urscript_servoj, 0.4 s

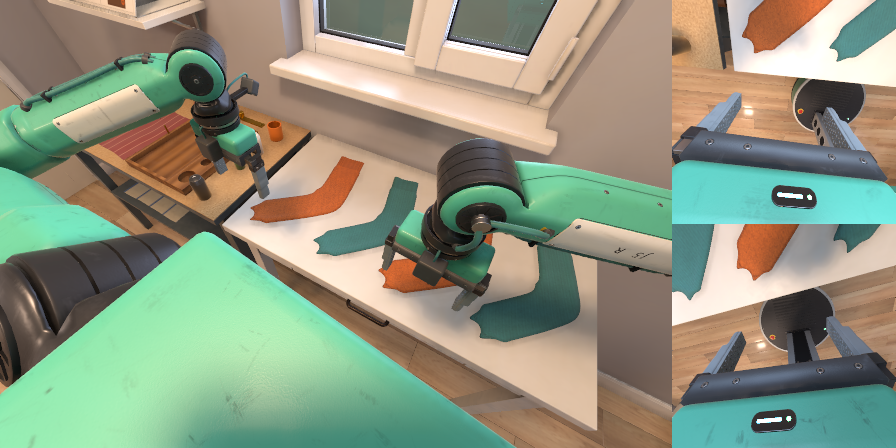R joints 88 11 -82 124 -87 97 -67, 346 40 981, 0 0 -100, 0 -100 0, 110. L joints -38 81 54 138 97 -106 42, 332 426 1003, 0 0 -100, 0 -100 0, 110. Torso joints 594. Base. Head 35 53. Camera 116 46 1377, 49 34 -80, 57 -82 0
servoj([1.5396, 0.1954, -1.4373, 2.1637, -1.5246, 1.6945, -1.1726]) # right
rq_move(0) # right
servoj([-0.6633, 1.4197, 0.9427, 2.4019, 1.6936, -1.8417, 0.7386]) # left
rq_move(0) # left
set_torso([0.594])
set_base([0.000, 0.000, 0.0000])
set_head([0.6083, 0.9198])

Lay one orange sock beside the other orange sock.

servoj([1.5393, 0.2031, -1.4353, 2.1714, -1.5244, 1.6936, -1.1725]) # right
servoj([-0.6616, 1.4273, 0.9432, 2.4071, 1.6989, -1.8401, 0.7494]) # left
set_base([0.013, 0.095, 0.0624])
